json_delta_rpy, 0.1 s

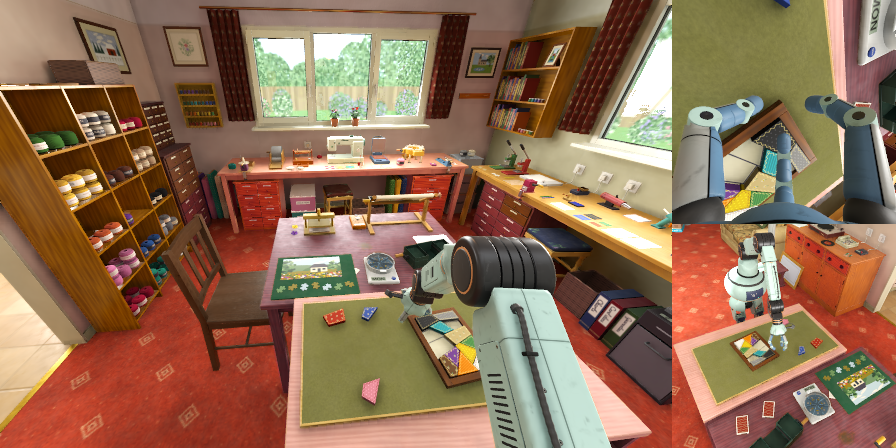R 648 -126 77, 41 -7 -91, 56 -77 32, 53, tips 0 -35 147, 30 17 146, -30 17 147. Base. Head -6 30. Camera 59 201 794, 86 -9 -50, -10 -99 0

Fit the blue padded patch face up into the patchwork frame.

{"arm": {"position": {"x": 6.0, "y": 13.7, "z": -0.7}, "rotation": {"roll": 1.9, "pitch": -0.1, "yaw": -3.4}}}
